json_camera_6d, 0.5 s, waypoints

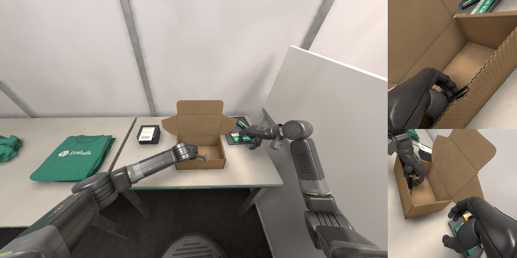R 256 74 632, -11 65 75, -67 -61 43, 39, tips 15 20 124, 23 74 126, 6 74 126, -10 40 66, -22 39 59. L -5 173 732, 0 73 68, -28 65 -70, 14, tips 15 -31 124, 24 -60 125, 5 -60 126, -10 -43 56, -22 -42 51. Base. Camera 644, 0 -73 -68
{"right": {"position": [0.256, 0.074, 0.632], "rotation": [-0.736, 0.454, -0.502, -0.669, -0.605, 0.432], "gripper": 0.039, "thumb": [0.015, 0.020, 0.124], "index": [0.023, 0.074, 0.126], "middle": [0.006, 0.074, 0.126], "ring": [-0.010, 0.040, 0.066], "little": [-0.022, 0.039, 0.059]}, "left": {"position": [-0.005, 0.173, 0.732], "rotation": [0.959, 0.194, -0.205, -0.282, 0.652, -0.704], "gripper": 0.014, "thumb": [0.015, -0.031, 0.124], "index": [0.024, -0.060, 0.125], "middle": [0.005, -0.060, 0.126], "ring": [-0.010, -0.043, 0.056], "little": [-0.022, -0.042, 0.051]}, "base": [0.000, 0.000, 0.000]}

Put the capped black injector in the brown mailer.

{"right": {"position": [0.348, 0.091, 0.701], "rotation": [-0.930, 0.244, -0.276, -0.368, -0.638, 0.677], "gripper": 0.088, "thumb": [0.015, -0.004, 0.124], "index": [0.023, 0.098, 0.126], "middle": [0.006, 0.098, 0.126], "ring": [-0.010, 0.041, 0.064], "little": [-0.021, 0.039, 0.059]}, "left": {"position": [-0.005, 0.165, 0.725], "rotation": [0.958, 0.194, -0.211, -0.287, 0.657, -0.697], "gripper": 0.028, "thumb": [0.015, -0.021, 0.124], "index": [0.024, -0.069, 0.125], "middle": [0.005, -0.070, 0.126], "ring": [-0.010, -0.042, 0.058], "little": [-0.022, -0.041, 0.052]}, "base": [0.000, 0.000, -0.001]}
